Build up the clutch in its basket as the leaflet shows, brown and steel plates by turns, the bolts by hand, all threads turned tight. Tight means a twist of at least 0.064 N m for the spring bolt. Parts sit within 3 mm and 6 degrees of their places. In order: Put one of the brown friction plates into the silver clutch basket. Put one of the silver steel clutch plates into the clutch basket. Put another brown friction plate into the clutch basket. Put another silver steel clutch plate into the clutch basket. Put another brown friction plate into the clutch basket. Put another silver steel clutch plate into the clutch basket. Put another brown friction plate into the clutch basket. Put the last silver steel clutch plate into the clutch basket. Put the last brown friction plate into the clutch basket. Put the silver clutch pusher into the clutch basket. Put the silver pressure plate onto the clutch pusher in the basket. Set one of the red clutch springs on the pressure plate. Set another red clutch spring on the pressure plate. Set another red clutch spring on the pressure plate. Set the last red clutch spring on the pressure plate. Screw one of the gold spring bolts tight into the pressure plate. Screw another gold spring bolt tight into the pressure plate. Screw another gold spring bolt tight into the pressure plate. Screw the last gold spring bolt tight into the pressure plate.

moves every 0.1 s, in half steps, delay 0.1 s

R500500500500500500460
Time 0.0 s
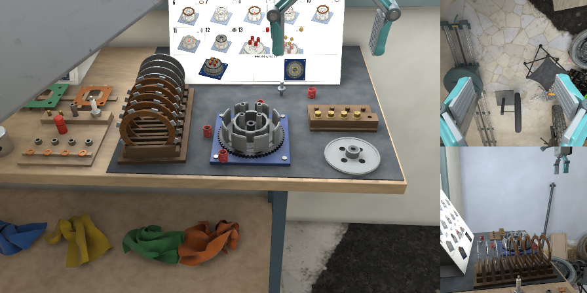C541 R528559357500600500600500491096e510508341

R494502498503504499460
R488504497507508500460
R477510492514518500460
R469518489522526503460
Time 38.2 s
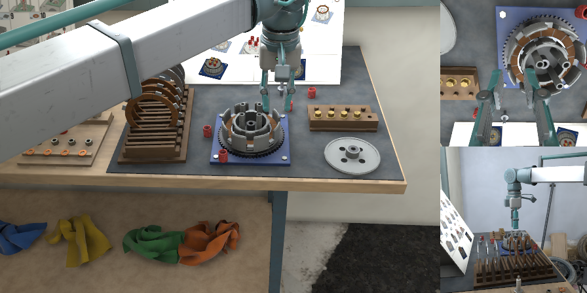C541 R522618418499600499400499499026e504562401

R484494506501454506500
R476494511501454506500
R468494515503454507500
R461494519503452507500
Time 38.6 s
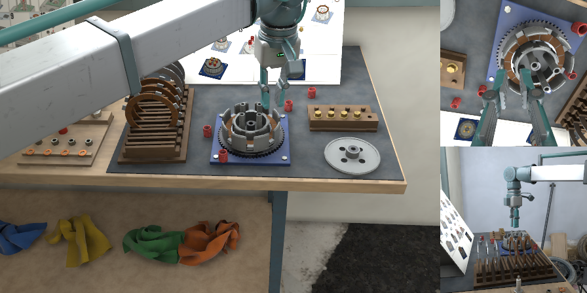C541 R520617419496600499404495473015e504561402

R453492524504452505500
R446490527504452505500
R440488532506454506500
R432486537506454506500
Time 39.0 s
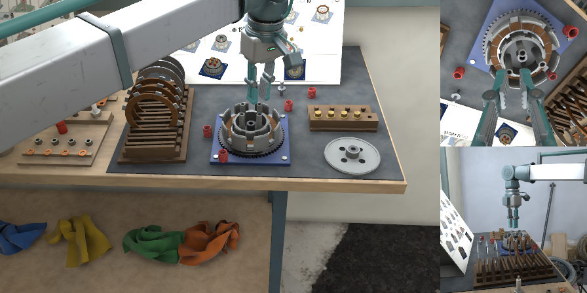C541 R512616422493600499415493448015e499560405

R425484541506454506500
R418484544506452506500
R416482547506452506500
R412482549506452506500
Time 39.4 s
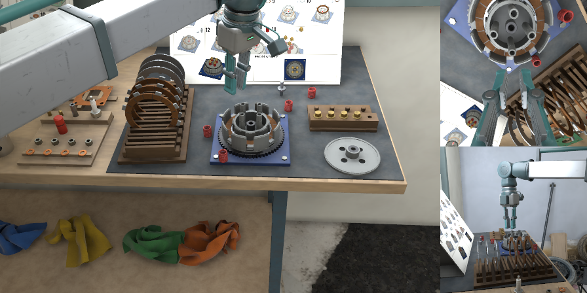C541 R500613429489599500432493427015e490557410

R408482552506454506500
R408482552507454507500
R408482552507454507500
R413482550507454507500
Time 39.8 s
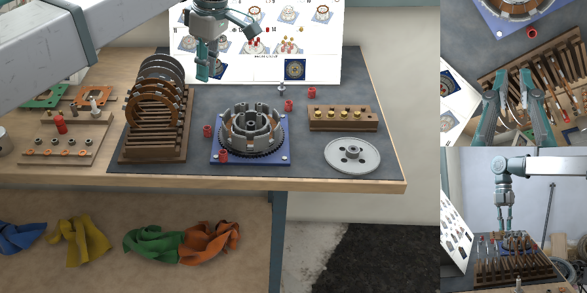C541 R485610437486599500454493411015e478555417

R416484547508454506500
R423486543508454506500
R434492538508458506500
R447498529507464504500
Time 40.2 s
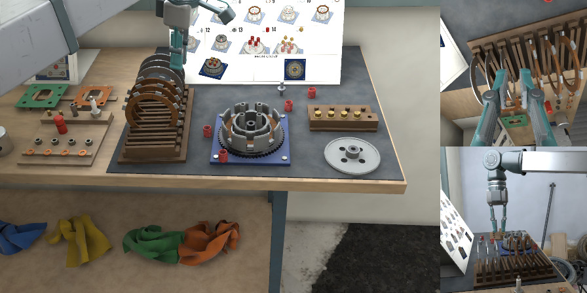C541 R471608445483599500480496402015e467553424

R461504522505474503500
R475504512503484502500
hold
hold
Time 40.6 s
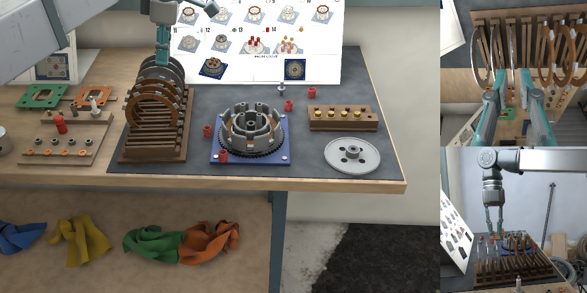C541 R464608449481598500497499400015e462553428

R500500500
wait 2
R497512501
R496522499
R494530501
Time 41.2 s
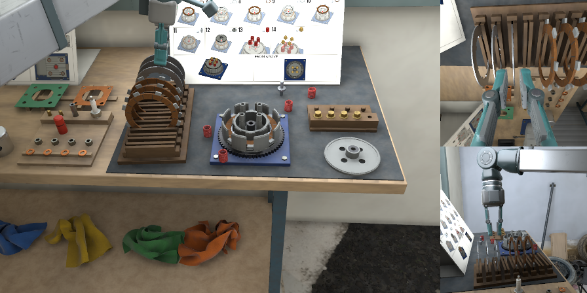C541 R463608449481598500498500400015e461553428

R494530501
R494530501
R494528501
R496524499
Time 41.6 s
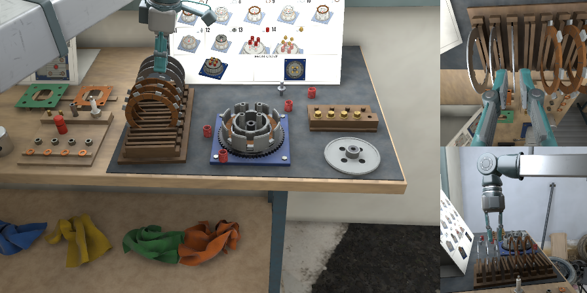C541 R462613449481598500498500400015e461558428

R497516501
hold
hold
hold
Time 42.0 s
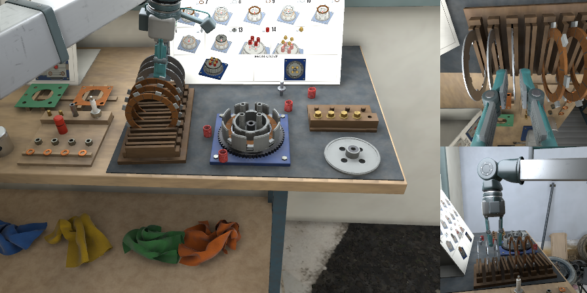C541 R462616449481598500498500400015e460561428

R500500500502500501485
hold
hold
hold
hold
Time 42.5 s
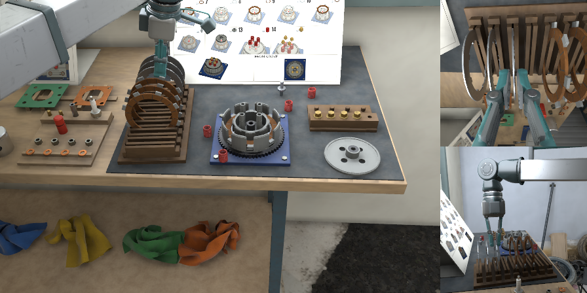C541 R462616449480598501498500400003e460561428

hold
hold
hold
R500476500
R500452500
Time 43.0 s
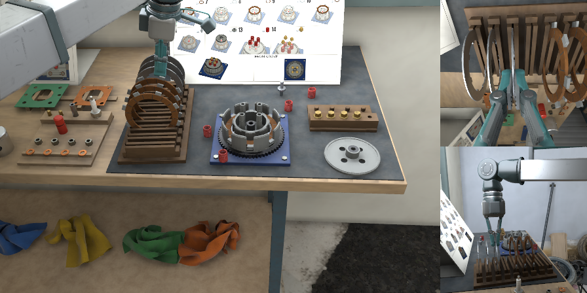C541 R462616449480598501498500400001e460561428

R502440497
R508446496506498502500
R519462489515498503500
R534472482526496505500
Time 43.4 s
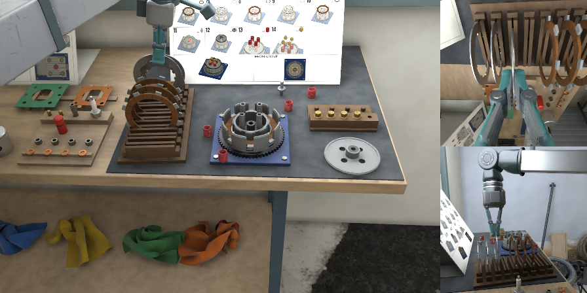C541 R462608449480598502499502400001e461554427

R550480471536494507500
R564484461543492507500
R579488454548492508500
R586492447549494506500
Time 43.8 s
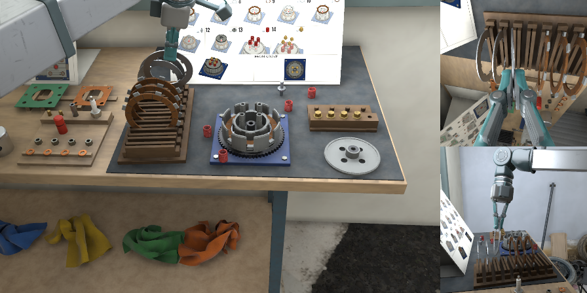C541 R471604444476595521501522402001e468552415

R592498441549494506500
R594504435548494503500
R593508432548494503500
R591514429549496502500
